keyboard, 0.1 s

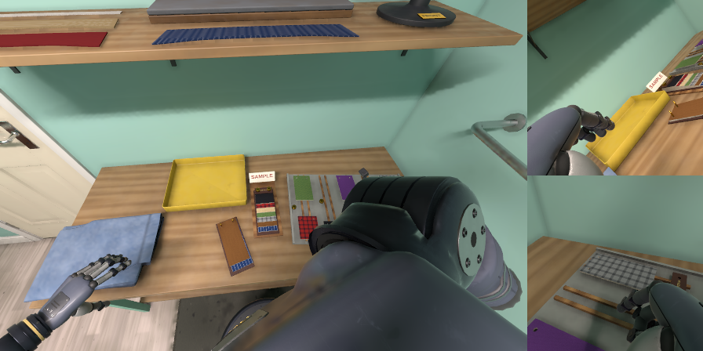R 428 726 468, -6 82 57, 100 0 10, 62, tips 15 -6 124, 15 99 125, 6 44 74, -10 40 66, -21 39 59. L -400 605 104, 22 87 44, -40 50 -77, 96, tips 15 12 123, 21 -106 124, 4 -106 125, -13 -107 122, -28 -104 102. Base. Head -42 52. Camera 795, 0 79 62, 100 0 0

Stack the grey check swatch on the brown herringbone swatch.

R> d23 f2 w7 e1
